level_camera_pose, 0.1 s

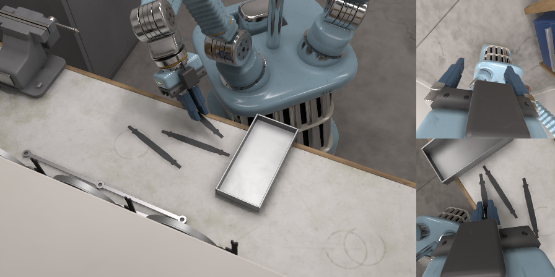R -69 871 632, 33 87 -37, -75 0 -67, 12. L 509 858 870, 0 100 0, -94 0 -35, 94. Camera 1818, -4 84 54, 100 5 0
R483718408533587463425500433012 L627714467500600500406500465094

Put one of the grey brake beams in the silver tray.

R488716405527586457416500446000
